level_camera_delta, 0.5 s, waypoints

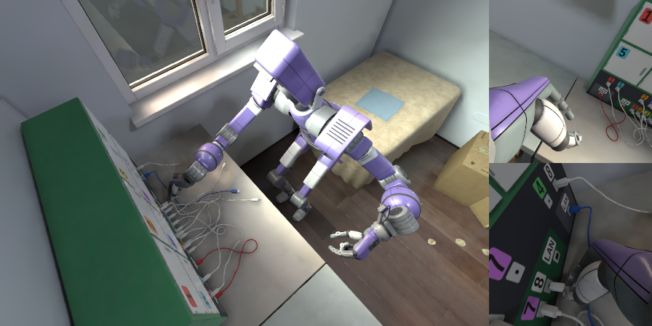R -417 965 434, -43 59 -69, -59 39 71, 0, tips 14 40 124, 16 55 126, 7 44 66, -10 42 59. L 244 842 204, -79 54 28, 33 0 94, 12, tips 15 -27 124, 15 -66 126, 7 -43 74, -10 -40 66. Base. Camera 1006, -6 84 54, 100 7 0

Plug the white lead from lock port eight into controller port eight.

R495497496499499501500t503513494i503485493m500499502r500500502 L499501498500500500501t500500501i500500500m500500500r500501500 B500500500
